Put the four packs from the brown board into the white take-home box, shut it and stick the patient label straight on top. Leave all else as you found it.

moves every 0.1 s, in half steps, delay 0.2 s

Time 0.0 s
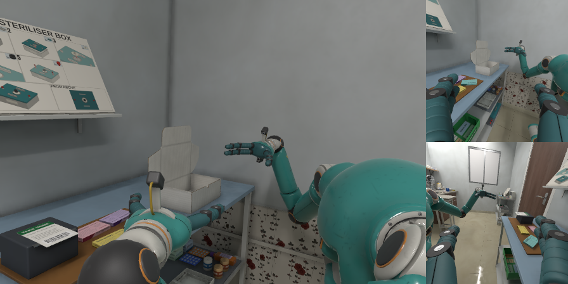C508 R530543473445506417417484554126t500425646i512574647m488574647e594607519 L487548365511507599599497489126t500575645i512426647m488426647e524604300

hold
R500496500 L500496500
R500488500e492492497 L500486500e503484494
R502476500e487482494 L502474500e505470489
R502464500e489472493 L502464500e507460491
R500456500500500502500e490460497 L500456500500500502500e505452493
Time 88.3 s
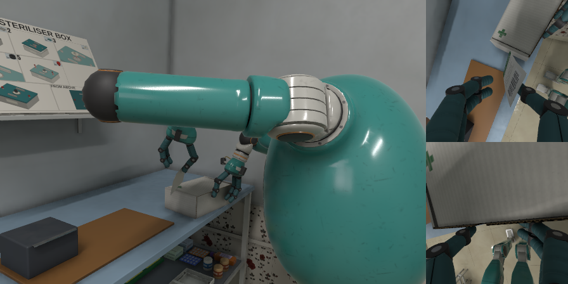C508 R512586502462592486564537567071t500455646i512544647m488543646e601551539 L473550460477591535594530483036t500539645i512487647m488486647e456501372

R474500530500494500500 Li500505500m500505500
R473500528500494500500 Li500505500m500505500
R475500525500494500500 Lt500499501i500501500m500501500
R484500516 Lt500494499i500502498m500502498
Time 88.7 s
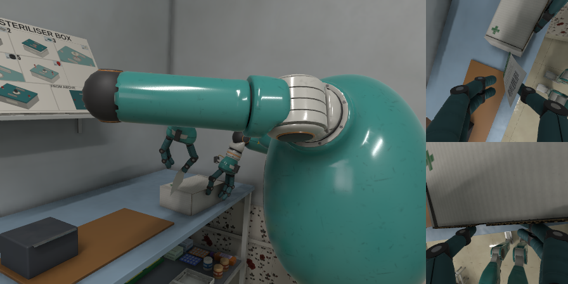C508 R506586509463591484561537570071t500455646i512544647m488543646e597549540 L473550460477591535594530483030t500539645i512492647m488492647e456501372

R493500509 Lt500488499i500506497m500506497
Lt500483497i500510495m500510495
hold
Lt500488497i500510497m500510497
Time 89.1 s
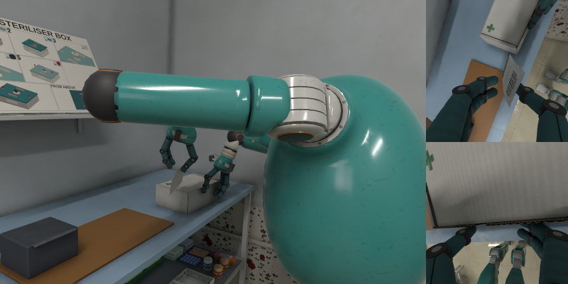C508 R503586512463591483560537571071t500455646i512544647m488543646e596548540 L473550460478591535594530483018t500532645i512496645m488496645e456501372

R500500500500498500500 Lt500492498i500508498m500508498
Lt500493499i500507499m500507499
Lt500494499i500506499m500507499
R502496498t500504500i500496500m500496500 Lt500493498
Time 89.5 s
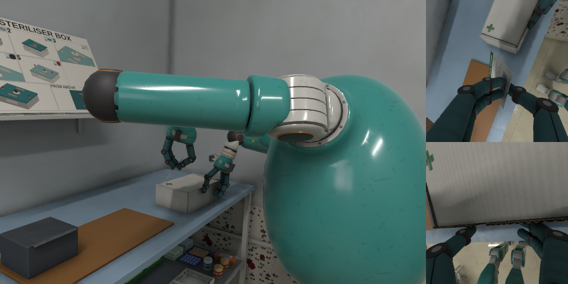C508 R503586512463591483559537572071t500455646i512544647m488543646e596548540 L473550460478591535594530483000t500520642i512506642m488505642e456501372

R511482495t500512500i500488500m500488500 Lt500491497
R521464491502498500500i500488500m500488500 Lt500490497i500505497m500505497
R520438501506490499500t500512500i500488500m500488500 L500500500
R514418514508482501500t500512500i500488500m500488500 Li500506497
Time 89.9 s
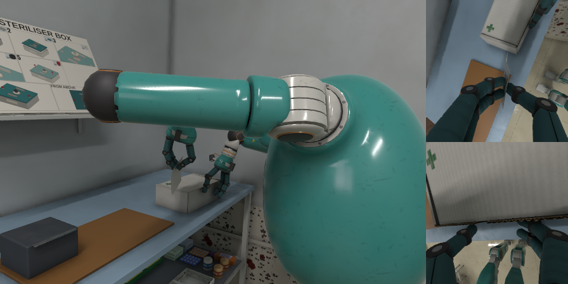C508 R505582511463592483559537572054t500464646i512535647m488535646e597546542 L473550460478591535594530483000t500520643i512506643m488507644e456501372

R500414528512472500500t500509500i500492500m500492500
R485426540516466500500t500510498i500492499m500493499e470452518 L501500506498500502500
R466452553518460500500t500503500i500497500m500498500 L503500538495500507500
R453478560520456499500t500506498i500496499m500496499 L505500574492500513500m500506497
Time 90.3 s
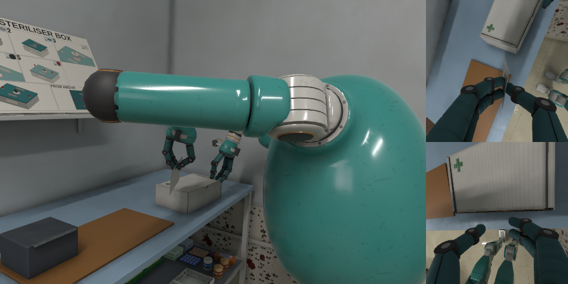C508 R506567515465593485546531583034t500474646i512525647m488525646e593535546 L473550460477591534594530483000t500519643i512506644m488506644e456501373

R446492567520456501500t500513496i500490498m500490498 L509502602488502518500i500506496
R444494568521456503500t500501500i500499500m500499500 L511500614486502520500
R442496568523456503500t500506499i500495499m500495499 L511498618484502520500
R442496566522454501500t500493503i500503502m500503502 L513498617485502522500
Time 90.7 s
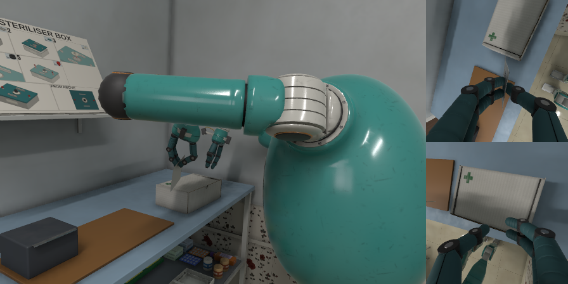C508 R497562528470595488517518597018t500484643i512519645m488519645e584529547 L475550477468591528590538480000t500519643i512506643m488506644e460499398

R442496566522454501500i500502501m500502501 L514500613486502520500
R444498566523456503500 L519502604488502518500
R447498561523458503500 L525506587492502515500
R454496552518464502500t500499500 L531508573495502511500
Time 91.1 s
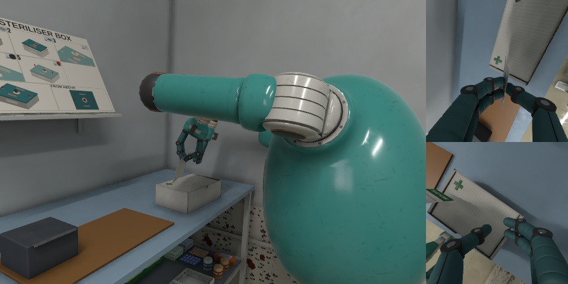C508 R484561543473596493483502599023t500480645i512520647m488520646e572522545 L477550501456588518584548474000t500519643i512506643m488506644e475496425

R472496534512476500500 L529508557497502508500
R488500514506490501500 L526508543
R497500504 L517506526498500502500
R498500500 L508502513500500502500m500507496
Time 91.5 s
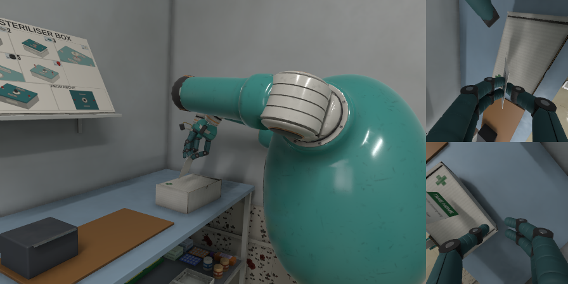C508 R476561553473596497461492592025t500478646i512521647m488521646e565519543 L484552517449585514580553471000t500519643i512506643m488506644e488497438

L502500504
L500500500
hold
hold
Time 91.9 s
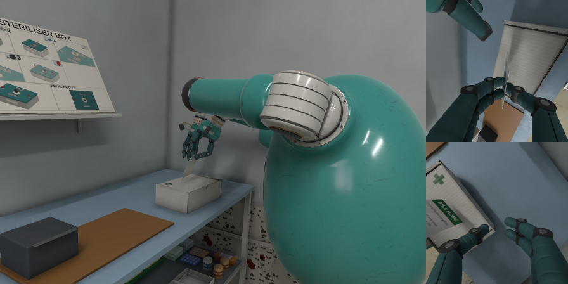C508 R476561553473596498462491592026t500478646i512521647m488521646e565519543 L485553518448584514579554471000t500519643i512506643m488506644e490497440

L495502505497504504500
L489502507493508511500
L489502509492510515500
L489502511492510515500
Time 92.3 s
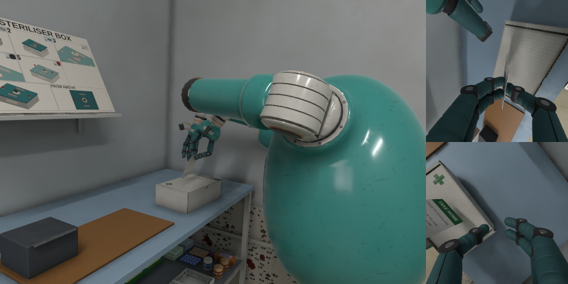C508 R476561553473596498462491592026t500478646i512521647m488521646e565519543 L484553519446583514576556467000t500519643i512506643m488506644e492497440

L489502509494510513500
L489502507493510511500
R500500500 L493502505495506509500
hold
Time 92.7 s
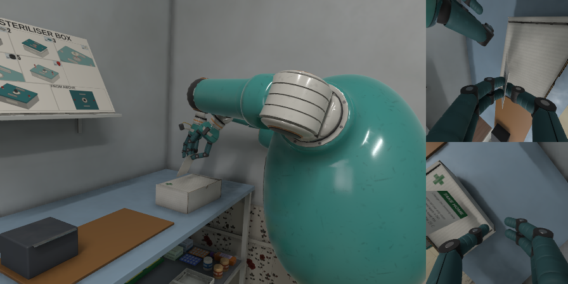C508 R476561553473596498462491592026t500478646i512521647m488521646e565519543 L482553521439578514568561459000t500519643i512506643m488506644e495497442

hold
hold
L496510502500502500500
L496518502
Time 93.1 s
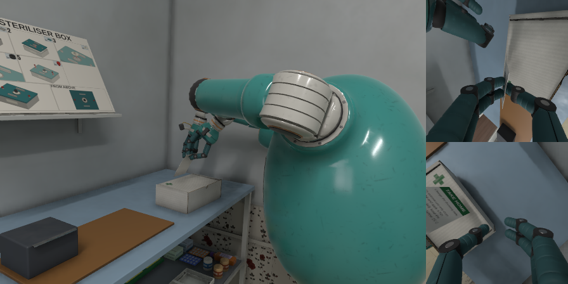C508 R476561553473596498462491592026t500478646i512521647m488521646e565519543 L481553522437577514566562458000t500519643i512506643m488506644e495497443

R500500500500498500500 L500524500t500492497m500508495
R500500500 L505526495
L515528490502500502500
R499500496500502500500 L523526487503500506500
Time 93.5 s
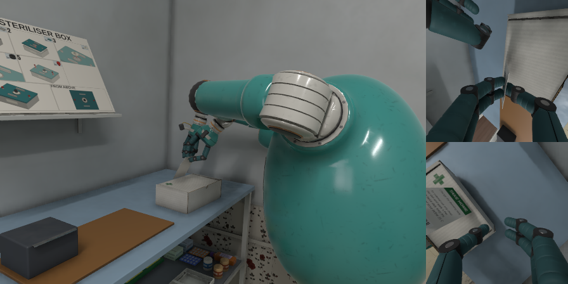C508 R476561553473596498461491592026t500478646i512521647m488521646e565519543 L481558522437577514566562457000t500519643i512506643m488507643e495499443

R495506480500512498500 L522528485505500507500
R491514463501524496500 L523530487505500509500
R488518451501530494500 L521532487508500513500e500524500
R487516449499532494500 L521534487510500515500
